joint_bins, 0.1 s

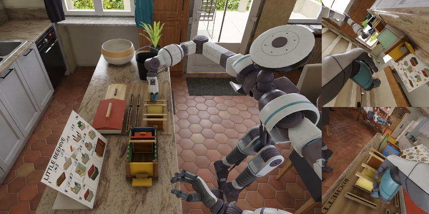R joints 97 75 -85 108 117 -64 -56, 584 -343 1061, -1 0 -100, 17 99 0, 3, tips 25 42 133, 27 75 136, 9 54 93. L joints 69 94 -85 126 -122 -42 96, 576 342 1152, 96 -13 24, 15 99 -7, 26, tips 21 -35 153, 29 -81 154, 6 -81 155. Torso joints 520. Base. Camera 712 767 1986, -12 -74 -66, -99 14 2

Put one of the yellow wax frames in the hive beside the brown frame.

128 128 128 128 128 128 128 1 127 129 128 128 126 128 128 128 128 128 128 128 128 128 128 128 56 128 128 128 128 128 128 128 128 128 128 128 128 128
